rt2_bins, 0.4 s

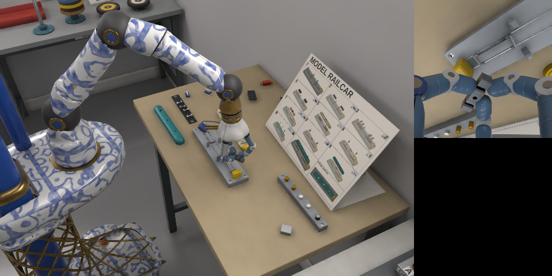R 430 -364 77, 3 -9 -100, 97 23 1, 13, tips 0 -17 133, 11 7 132, -12 8 132. Base. Camera -159 -1013 950, 44 60 -67, 78 -62 -3

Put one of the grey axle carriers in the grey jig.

0 144 206 124 129 126 73 254 128 128 128 128 128 128 128 128 128 128 128 128
